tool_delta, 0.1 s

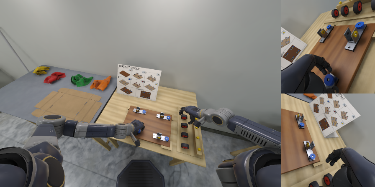R 306 596 297, 0 100 1, -42 -1 91, 61, tips 15 9 124, 24 85 125, 7 85 125, -10 40 66, -21 39 60. L -15 714 250, 0 100 0, -71 1 -71, 40, tips 21 -21 124, 25 -75 125, 5 -77 125, -10 -40 59, -22 -40 53. Base. Head 0 49. Camera 758, 0 75 66, 100 0 0

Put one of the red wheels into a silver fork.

R500500500500500500501t500500500i500500500m500500500r500500500l501500499 L499499500500500500502t496502500i499500500m501501500r499500503l501500503 B500500500 E500500
